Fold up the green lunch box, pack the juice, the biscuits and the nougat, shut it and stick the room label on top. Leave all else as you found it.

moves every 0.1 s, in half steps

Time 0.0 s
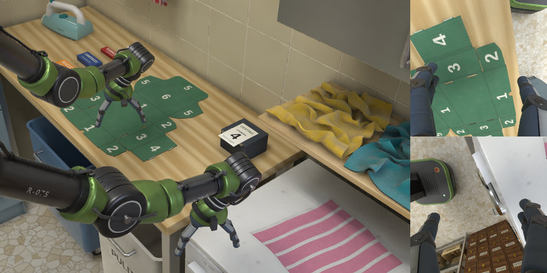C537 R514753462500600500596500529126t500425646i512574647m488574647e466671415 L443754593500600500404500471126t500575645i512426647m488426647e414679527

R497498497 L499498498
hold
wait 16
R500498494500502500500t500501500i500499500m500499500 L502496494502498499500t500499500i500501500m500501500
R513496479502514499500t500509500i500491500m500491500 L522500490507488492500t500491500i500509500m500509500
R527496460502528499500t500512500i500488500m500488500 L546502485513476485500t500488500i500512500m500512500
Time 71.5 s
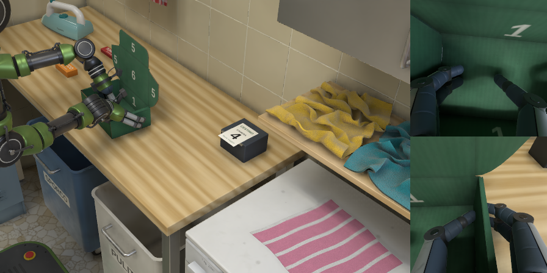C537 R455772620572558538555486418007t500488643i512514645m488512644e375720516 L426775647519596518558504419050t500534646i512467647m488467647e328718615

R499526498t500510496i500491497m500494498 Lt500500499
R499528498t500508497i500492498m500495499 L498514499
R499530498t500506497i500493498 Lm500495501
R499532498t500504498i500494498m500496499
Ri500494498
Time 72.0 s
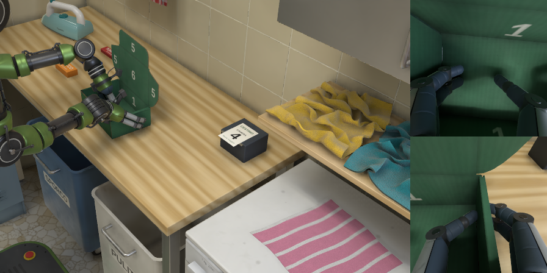C537 R455772620572558538556484418005t500491642i512515645m488512645e375720516 L426775647519596519558504419050t500534645i512467647m488468646e328718615

Rt500503499m500497499
R499528496 Lt500499501m500494502
hold
Rt500502499
hold
Ri500494498
hold
Lt500501500
Ri500495499m500497499
Rt500501500i500498500m500499500
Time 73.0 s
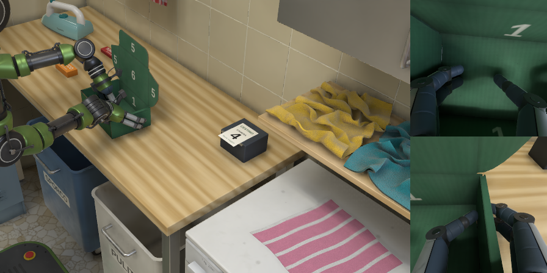C537 R455773620573557538555484418006t500491642i512516645m488513645e375720516 L426775647519596518558504419050t500534645i512467647m488467646e328718615

Rt500499500i500501500m500501500 Lm500494502
R500518494t500497500i500502500m500502500
R500510494t500499500i500500499m500499500
R500502494t500498500i500501500m500501500 Lm500493502
R499494496t500496501i500503500m500504500
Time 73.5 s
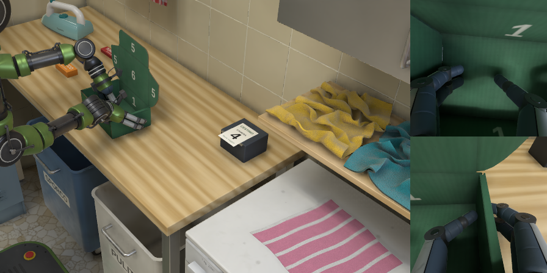C537 R455773620572559537554485417009t500490642i512517645m488515645e375720516 L426775647519597518558504419050t500535645i512467647m488468646e328718615

R499488496t500488502i500508500m500508500
R499484498t500490503i500504501m500506501 Lm500492502
R499482498t500488502i500506501m500508501
R499484498 Lm500492502
R501484498t500492500i500506500m500507500
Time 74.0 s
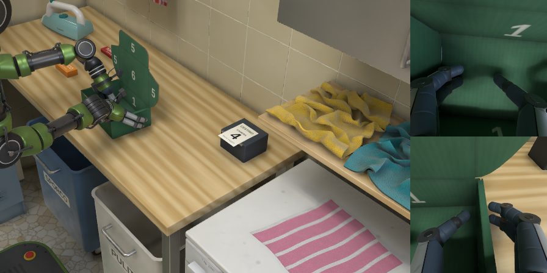C537 R455770619572557540556487418031t500476645i512525646m488524646e374720515 L427775646518597518558504419050t500533645i512467647m488467647e328718615

R500486500t500494500m500505500 Lt500501501
R499490502
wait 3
Lt500502500
hold
hold
Lt500502500
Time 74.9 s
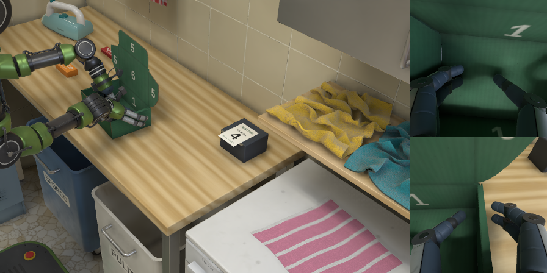C537 R455768619571557541557488419042t500470645i512529646m488529646e374720514 L426775647518597518558504419050t500534645i512467647m488467647e328718615

hold
Lt500503501
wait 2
R499466504495500509500 L495470503
R495434503490500514500 L493428502
R480416496490502512500 L494390500t500501500m500499500
R463422485494500505500t500498500i500502500m500502500 L484384499501498498500t500499499i500499500m500504498
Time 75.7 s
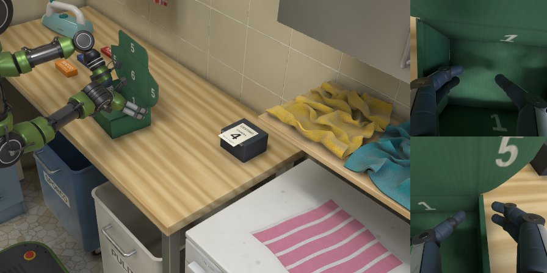C537 R454759620568563539558488419042t500470645i512529646m488529646e374720515 L426765647519597518558504419055t500536646i512467647m488461648e327718615

R466436467496490493500 L469406514500484500500m500505498
R486450450496480484500t500497500i500503500m500504500 L455436532498470499500t500500499i500498500m500503499
R502460440496474478500 L446460546498460499500t500501500
R509464436495472475500t500496500i500503500m500504500 L446468553498458499500t500502500i500498500m500499500
R509464436495470475500 L446474555498458499500
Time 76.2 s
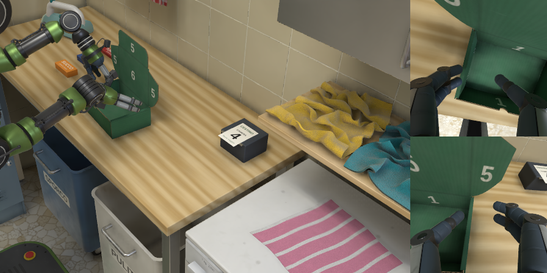C537 R450747609568557547567478429048t500467645i512532646m488533646e366718507 L417750654515597521574502433054t500536645i512466646m488465647e322719614

R508464433493470475500t500496500i500504500m500503500 L447476557498458499500t500502500i500498500m500498500
R508464433495470475500 L445482557500456500500
R508466433495472474500t500497500i500504500m500504500 L447486559500456500500t500502500i500498500m500498500
R510466434495472474500 L448490560500456500500i500498500
R509468436495474475500 L449492564500458500500t500502500i500497500m500498500
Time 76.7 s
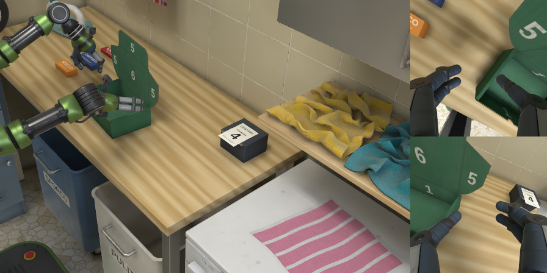C537 R452739595566546560576461447057t500462645i512537646m488537646e356716507 L405746668508597523593501462058t500538645i512463646m488463647e318719613

R507476456496482484500 L449496564500458500500i500498500
L449496566498458499500t500502500i500498500m500498500
R499498496499498498500 L451496567498456499500
R499500498 L451496567501456498500t500502500i500498500m500498500
L451496565500456500500
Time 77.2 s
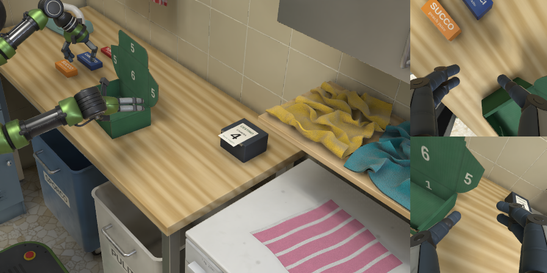C537 R453736589564542565577455454058t500462645i512537646m488538646e353716510 L394745684501597523600500495062t500540645i512461646m488461647e317719615

L451498565500458500500t500502500i500498500m500498500
L454498563500458500500i500498500
L454502563500458500500t500502500i500498500m500498500
L454510561500456500500i500498500
L455520559500456500500t500502500i500498500m500498500
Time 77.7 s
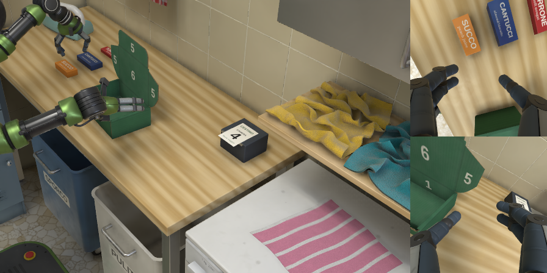C537 R453736589564542565576455454058t500462645i512537646m488538646e353716510 L384745697494598521597500526067t500542645i512459646m488459647e318719618

L455532558500458500500m500498500
L457538558500458500500t500502500i500498500m500498500
L458546556500458500500m500498500
L461546553500460500500
L473532534500472500500
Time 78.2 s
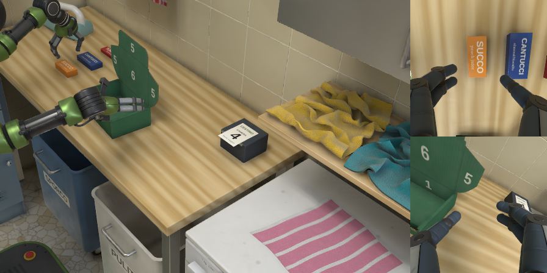C537 R453736589564542565576455454058t500462645i512537646m488538646e353716510 L373755712487598517581501559071t500545645i512457646m488457647e319718622

L487514517
hold
hold
hold
hold
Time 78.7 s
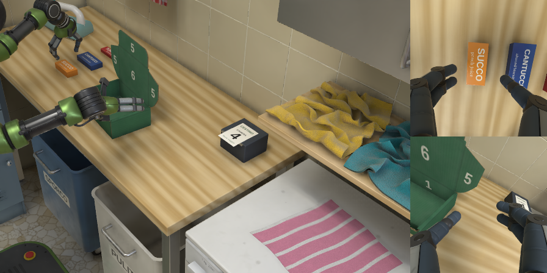C537 R453736589564542565576455454058t500462645i512537646m488538646e353716510 L372757714486598516577500564071t500545645i512457646m488456647e319718623

hold
R501498496
hold
hold
hold
L488528505501498498500
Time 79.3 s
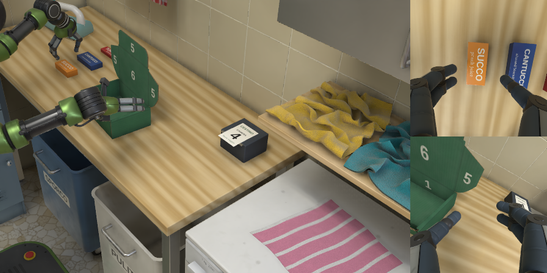C537 R454736589564542565576455454058t500462645i512537646m488538646e353716510 L372757714486598516577500564071t500545645i512457646m488456647e319718623

L480558511501496498500
L481572509
L490564505
L496556501
L499550498
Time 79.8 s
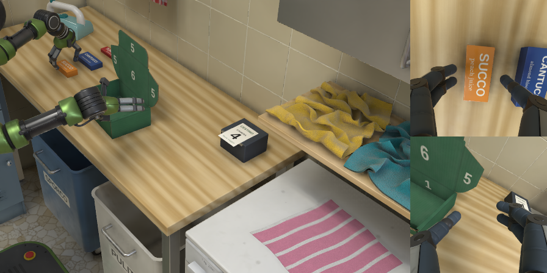C537 R454736589564542565576455454058t500462645i512537646m488538646e353716510 L369770716487598516576500565071t500545645i512457646m488456647e318718622

L499534498
hold
hold
Lt500496500i500504500m500504500
Lt500495500i500505500m500505500
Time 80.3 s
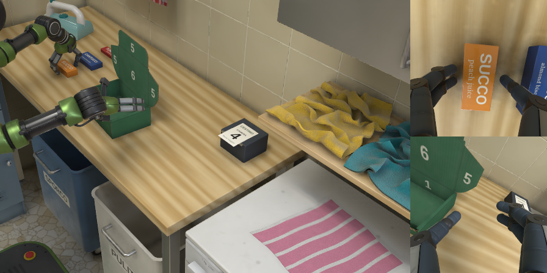C537 R454736589564542565576455454058t500462645i512537646m488538646e353716510 L369775716487598516576500565069t500543645i512458646m488458647e318718622

Lt500495500i500505500m500505500
Lt500495500i500505500m500505500
Lt500495500i500505500m500505500
Lt500495500i500505500m500505500
Lt500495500i500505500m500505500
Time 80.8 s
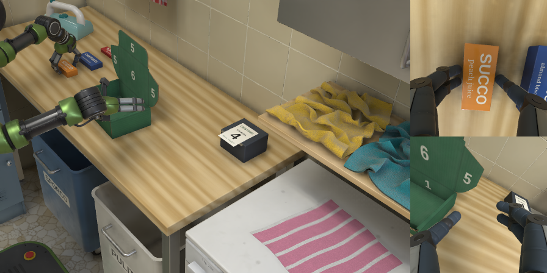C537 R454736589564542565576455454058t500462645i512537646m488538646e353716510 L369775716487598516576500565054t500536645i512465646m488465647e318718622

Lt500495500i500505500m500505500
Lt500495500i500505500m500505500
Lt500495500i500505500m500505500
Lt500495500i500505500m500505500
Lt500498500i500501500m500501500
Lt500495499i500503499m500503499
Lt500492498i500506499m500506499
Lt500491498
Lt500491498i500508499m500508499
hold
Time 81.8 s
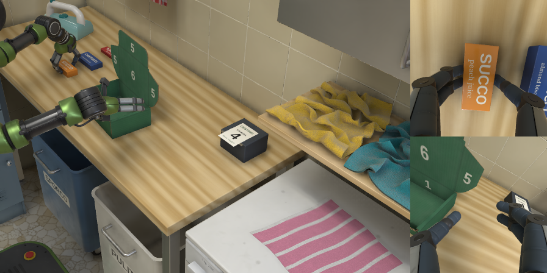C537 R454736589564542565576455454058t500462645i512537646m488538646e353716510 L369775716487598516576500565043t500530645i512471647m488470647e318718622

Lt500491498
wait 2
L499464496500516500500
L500430492500530500500
L505414483500540500500
L514420469500544500500
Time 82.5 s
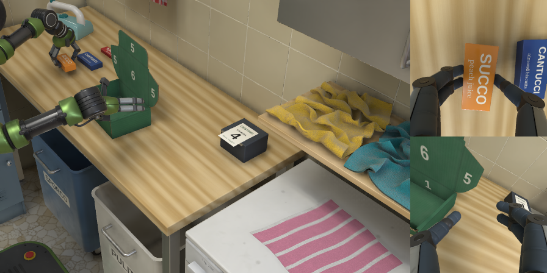C537 R454736589564542565576455454058t500462645i512537646m488538646e353716510 L370766715489598518585500553043t500530645i512470647m488470647e317718621

L529430446500544500500
L547436428500544500500
L560446414500542500500
L564454405498540499500
L567466403498540499500
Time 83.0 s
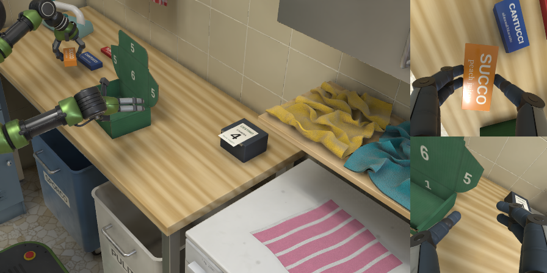C537 R454736589564542565576455454058t500462645i512537646m488538646e353716510 L380752699495598521598500522043t500530645i512470647m488470647e316719616

L567474403498542499500
L566482405500544500500
L566486407500544500500
L568488408498544499500
L568490408498544499500
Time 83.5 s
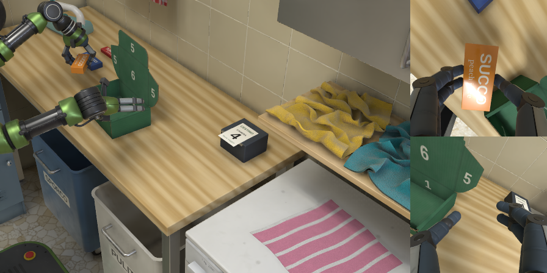C537 R454736589564542565576455454058t500462645i512537646m488538646e353716510 L396748678502598521599500487043t500530645i512470647m488470647e316720613

L570492408498544499500
L572494409499544498500
L572498409499544498500
L571500411498544499500
L573502411500544500500
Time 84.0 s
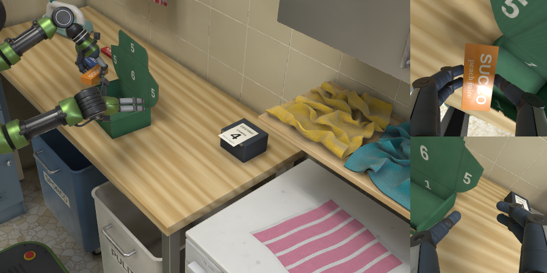C537 R454736589564542565576455454058t500462645i512537646m488538646e353716510 L412748657509598519589500454043t500530645i512470647m488470647e320719613

L574504414500544500500
L576508414500544500500
L576508414498544499500
L576512416498544499500
L572512421499542498500
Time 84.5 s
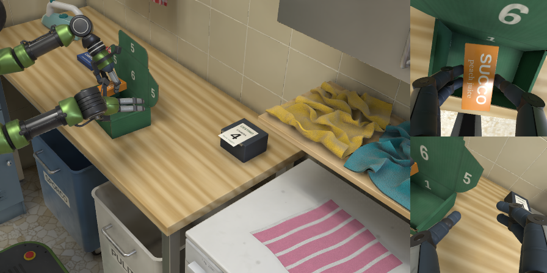C537 R454736589564542565576455454058t500462645i512537646m488538646e353716510 L430750637515598514568501427043t500530645i512470647m488470647e331717614

L550508446499528498500
hold
hold
hold
hold
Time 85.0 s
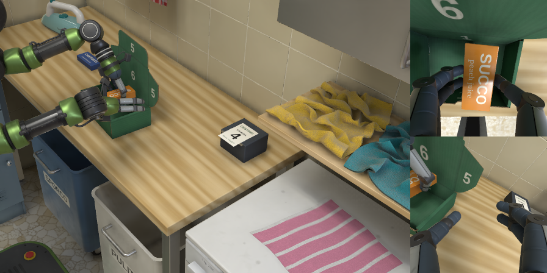C537 R454736589564542565577455454058t500462645i512537646m488538646e353716510 L436751630517598512558500419043t500530645i512470647m488470647e336716614

hold
hold
hold
L496498501
hold
hold
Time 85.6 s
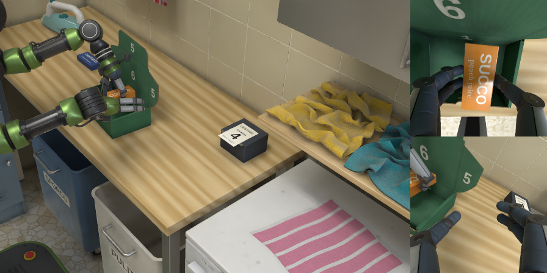C537 R454736589564542565577455454058t500462645i512537646m488538646e353716510 L436751631517598512558500419043t500530645i512470647m488470647e335716614

hold
hold
L507520498
L515544498
L513566500
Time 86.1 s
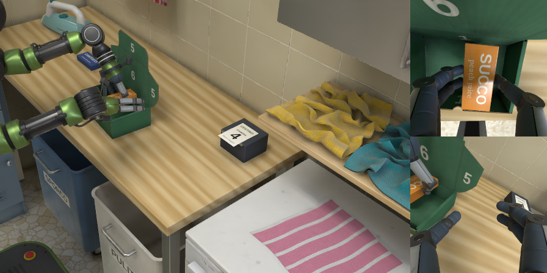C537 R454736589564542565576455454058t500462645i512537646m488538646e353716510 L438756631517598512558500419043t500530645i512470647m488470647e336715614

L506576500
L500576500
L498570499
R496498499 L496556499
L496542499t500494499i500505499m500505499
